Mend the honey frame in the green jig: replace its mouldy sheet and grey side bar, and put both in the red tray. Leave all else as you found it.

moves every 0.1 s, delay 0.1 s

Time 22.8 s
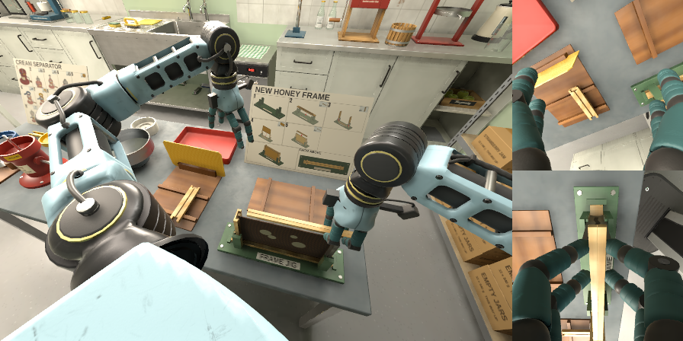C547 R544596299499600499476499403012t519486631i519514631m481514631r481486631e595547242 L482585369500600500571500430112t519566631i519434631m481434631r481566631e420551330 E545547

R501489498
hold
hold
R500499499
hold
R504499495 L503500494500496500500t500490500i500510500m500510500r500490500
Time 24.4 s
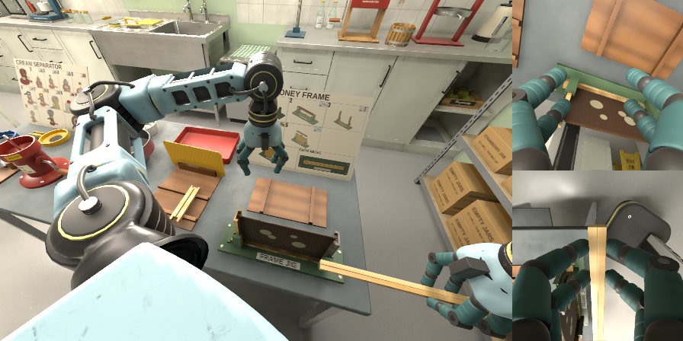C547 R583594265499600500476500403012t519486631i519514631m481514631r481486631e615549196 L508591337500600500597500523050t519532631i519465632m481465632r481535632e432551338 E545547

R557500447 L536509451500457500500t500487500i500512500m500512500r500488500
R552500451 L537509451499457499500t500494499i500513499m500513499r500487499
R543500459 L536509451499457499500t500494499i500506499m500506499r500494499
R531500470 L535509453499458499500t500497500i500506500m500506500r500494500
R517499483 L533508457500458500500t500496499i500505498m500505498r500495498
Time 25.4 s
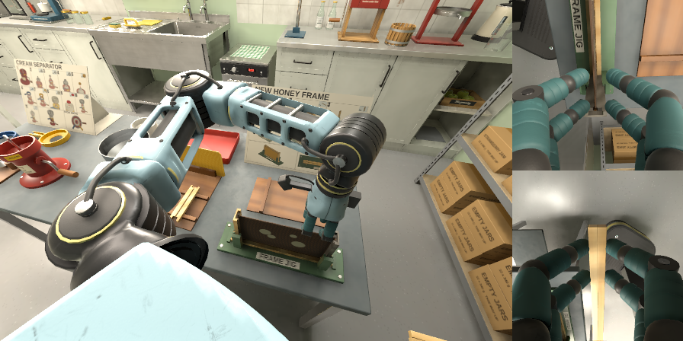C546 R605594244500600500476500403012t519486631i519514631m481514631r481486631e610551169 L534598302499600501526500597016t519516631i519484630m481484630r481516630e471549345 E545547

hold
hold
Lt500501500
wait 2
R498500500 L499500501
hold
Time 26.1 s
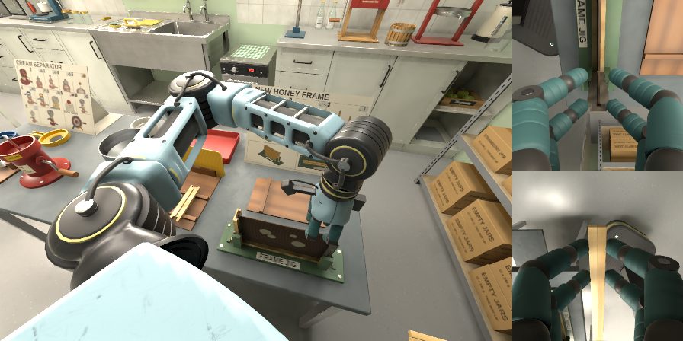C546 R606594244500600500476500403012t519486631i519514631m481514631r481486631e610551169 L534598302500600500525500597019t519518631i519482631m481482631r481518631e471549345 E545547

hold
hold
L499509499500499500500
L499518499e500503500
L499525499e501508500
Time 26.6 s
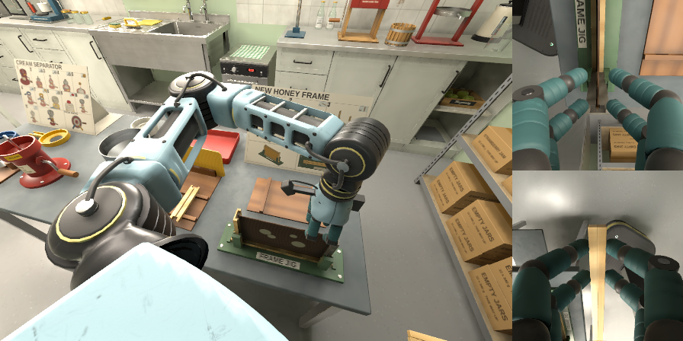C546 R605594244500600500476500403012t519486631i519514631m481514631r481486631e610551169 L535600302500600500525500597020t519518631i519482631m481482631r481518631e471549345 E545547

L499525500e500507500
R499499500e500497501 L499517500e501508500
hold
L498502499
hold
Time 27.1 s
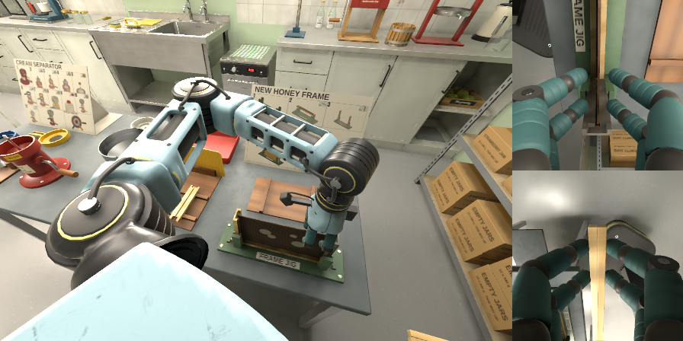C546 R605594244500600500476500403012t519486631i519514631m481514631r481486631e610551169 L535608302500600500524500597020t519518631i519482631m481482631r481518631e471552345 E545547

hold
Lt500495500i500505500m500505500r500495500
hold
Lt500495500
Lt500495500i500505500m500505500r500495500
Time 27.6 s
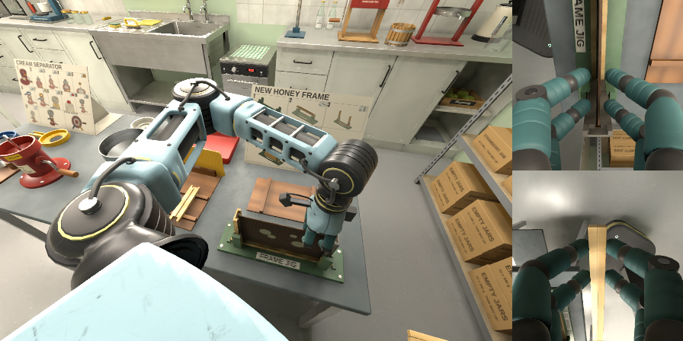C546 R605594244500600500476500403012t519486631i519514631m481514631r481486631e610551169 L534608302500600500524500597012t519514631i519486631m481486631r481514631e471552345 E545547

Lt500495500i500505500m500505500r500495500
Lt500495500i500505500m500505500r500495500
Lt500495500i500505500m500505500r500495500
Lt500495500i500505500m500505500r500495500
Lt500499499i500502499m500502499r500498499
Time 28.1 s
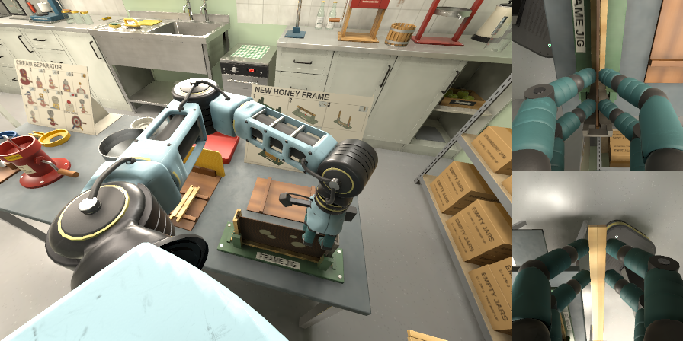C546 R605594244500600500476500403012t519486631i519514631m481514631r481486631e610551169 L534608302500600500524500597000t519508631i519492631m481492631r481508631e471552345 E545547

Lt500496498i500506497m500506497r500494497
Lt500493496i500511494m500511494r500490494
Lt500492496i500512494m500512494r500488494
L499499500
hold
L499496500
L499482500
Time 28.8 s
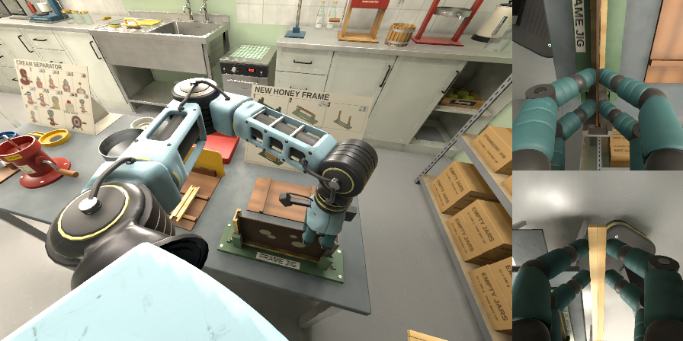C546 R605594244500600500476500403012t519486631i519514631m481514631r481486631e610551169 L534608302500600500524500597000t519506630i519493631m481493630r481507630e471552345 E545547

L499465500
L499450499
L500442499
L500439499
L499438500
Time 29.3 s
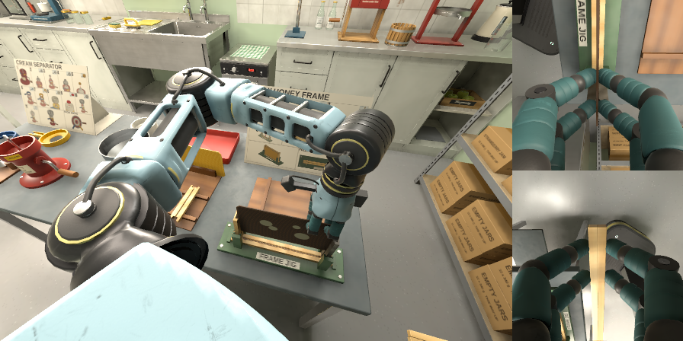C546 R605594244500600500476500403012t519486631i519514631m481514631r481486631e610551169 L535590302501600500524500597000t519506630i519493631m481493630r481507630e472544344 E545547

L497438503e502471494
L493440509501500500500e492466493
L484451526502500500500e473467494
L473463545503500500500e457479496
L465473559504499500500e447490497
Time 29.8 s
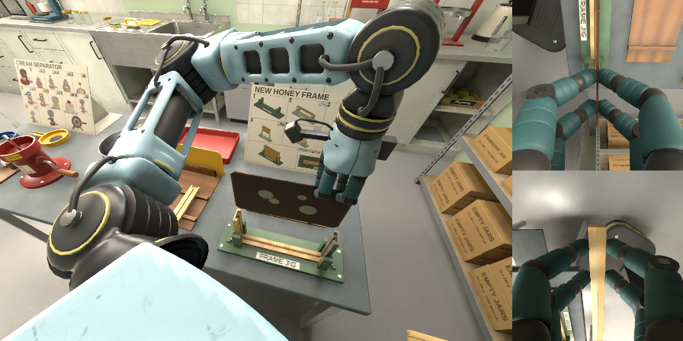C546 R605594244500600500476500403012t519486631i519514631m481514631r481486631e610551169 L533568306501600501524499597000t519506630i519493631m481493630r481507630e468533342 E545547

L461477564504499499500e448499496
L461479565505499499500e454506496
L462479565505499500500e459503493
L462479565505499500500e466504493
L462479565505499500500e471502492
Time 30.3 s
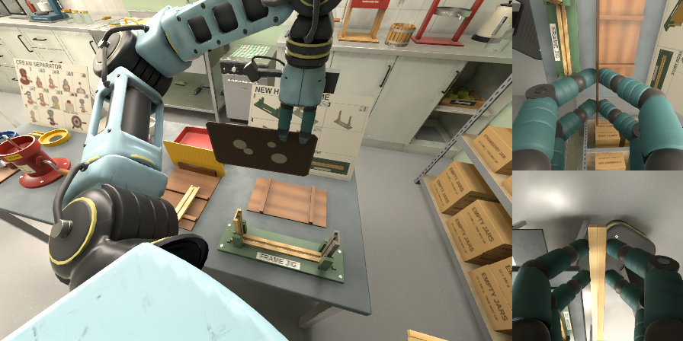C547 R605594244500600500476500403012t519486631i519514631m481514631r481486631e610551169 L516556335502600507523493597000t519506630i519493631m481493630r481507630e444532339 E545547

L461479565505499500500e475501492
L461480565506499500500e478496490
L461479565506499500500e484493491
L461479565506499500500e489492492
L461479565506499500500e496492495
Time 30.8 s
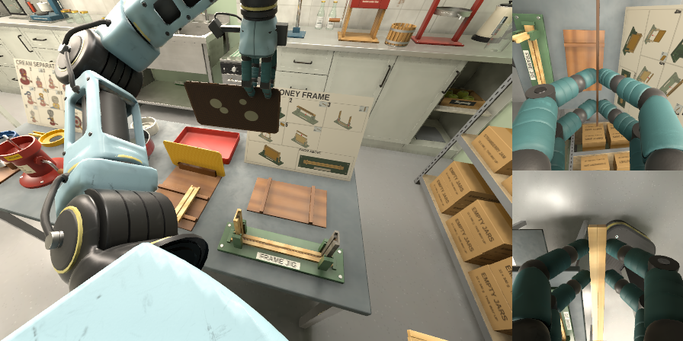C547 R605594244500600500476500403012t519486631i519514631m481514631r481486631e611551169 L502548361504599512522488597000t519506630i519493631m481493630r481507630e436532336 E545547

L462481565506499500500e502493498
L462486566506499500500e506494500
L461492566506499500500e510494502
L461501566506499500500
L463510563507499500500
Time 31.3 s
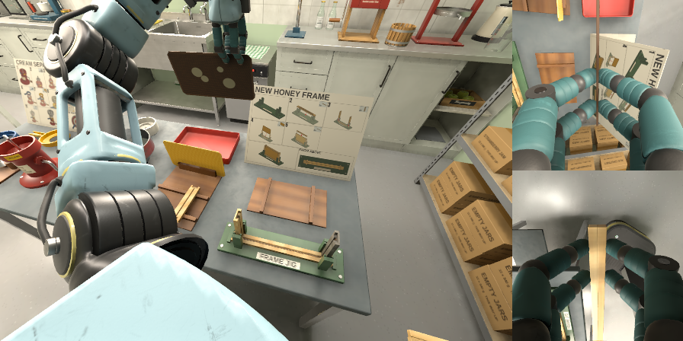C547 R605594244500600500476500403012t519486631i519514631m481514631r481486631e611551169 L485541390505598517521482596000t519506630i519493631m481493630r481507630e437529335 E545547

L469531552507499501500
L475551540507499501500
L480565531507499500500
L483571527506499499500
L484572525506499499500
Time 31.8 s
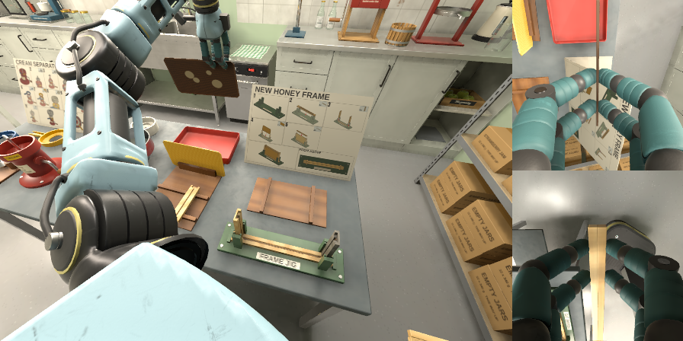C547 R605593244500600500476500403012t519486631i519514631m481514631r481486631e611551169 L472558413506597525520474594000t519506630i519493631m481493630r481507630e434537337 E545547

L485572524505499499500
L485572524505499499500
L485569523505500499500
L487560519505500499500
L489546515
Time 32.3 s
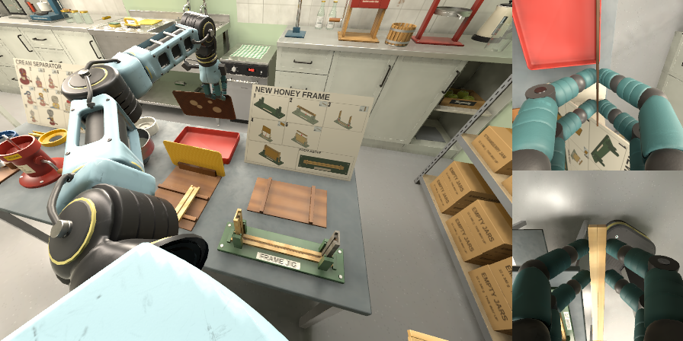C547 R605593244500600500476500403012t519486631i519514631m481514631r481486631e611551169 L466586423507595530519469593000t519506630i519493631m481493630r481507630e431545337 E545547

L493528508503499500500
hold
hold
hold
hold
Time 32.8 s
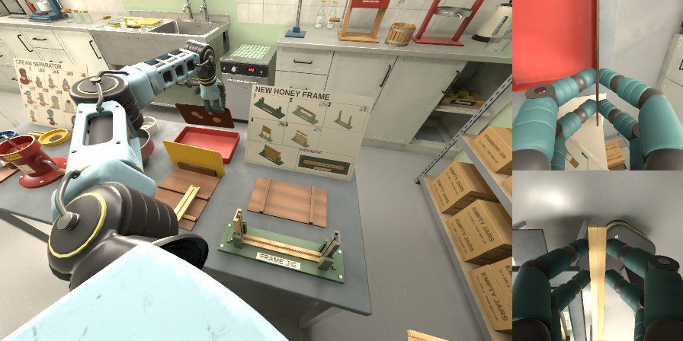C547 R605593244500600500476499403012t519486631i519514631m481514631r481486631e611551169 L464599427507594533518466592000t519506630i519493631m481493630r481507630e431548337 E545547

hold
hold
L501498498
hold
Ri500495498m500493497
hold
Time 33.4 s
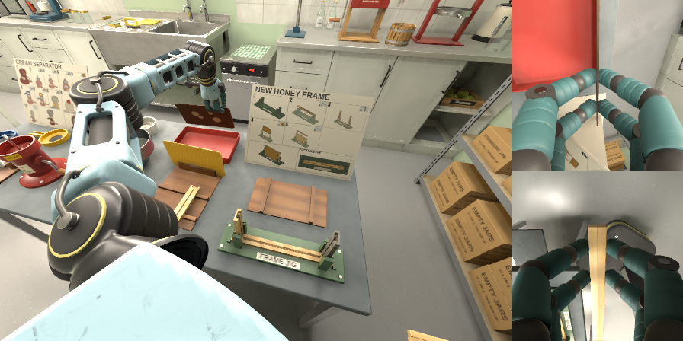C547 R605593244500600499476499403012t519486631i519514631m481514631r481486631e611551169 L464599427507594534518466592000t519506630i519493631m481493630r481507630e431548337 E545547

hold
hold
L500509498
L499519498500501500500
L499527498
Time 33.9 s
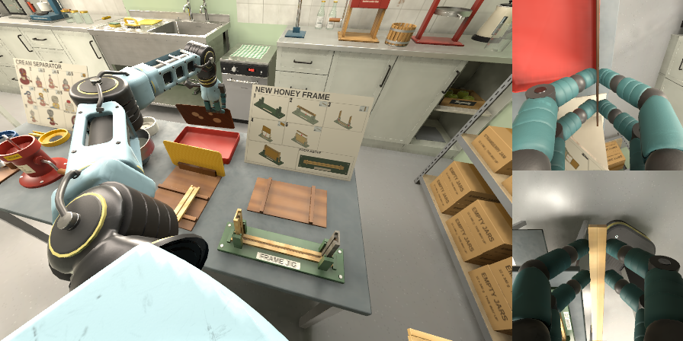C547 R605593244500600500476499403012t519486631i519514631m481514631r481486631e611551169 L464600427507594534518466592000t519506630i519493631m481493630r481507630e431548337 E545547

L498528498
L499527498
L499524498
L499516498
hold
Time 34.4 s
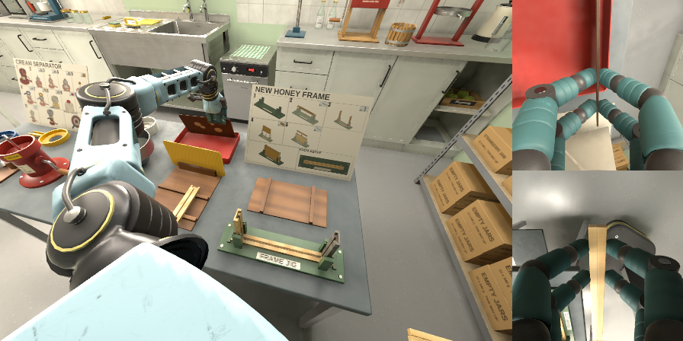C547 R605593244500600500476499403012t519486631i519514631m481514631r481486631e611551169 L463613427507594533519466592000t519506630i519493631m481493630r481507630e431551337 E545547

L500501499t500494497i500512494r500490495
L500499499
hold
L500499499t500495498i500509496m500509496r500492497
L500502498499500500500t500498499i500503499m500503499r500497499
L500505496498500501500t500501500i500499500m500499500r500501500e505497501
